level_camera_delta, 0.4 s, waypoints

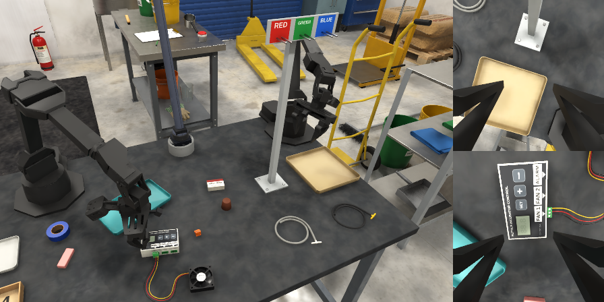R -210 685 528, 0 100 0, 17 0 -99, 66. L 280 595 886, -19 97 -15, -63 -1 78, 66. Camera 742, 1 60 80, 100 -2 0

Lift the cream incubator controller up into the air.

R502535499500500500500 L500500500
